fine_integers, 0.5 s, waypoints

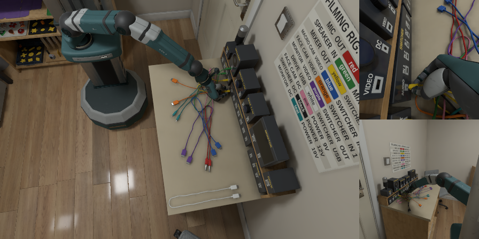R 451 728 35, -16 88 -45, 81 -15 -57, 0, tips 12 35 124, 16 55 126, 6 45 62. Base. Camera 954 354 996, -37 10 -92, 17 98 4
45065,72770,3494,-17853,-10394,-4315,0,1220,3536,12407,1620,5537,12568,636,4477,6250,0,0,0

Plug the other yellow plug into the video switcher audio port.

44798,74491,3462,-17804,-10496,-4244,4,1800,6238,11300,2144,2888,11244,633,4481,6243,1,0,-6
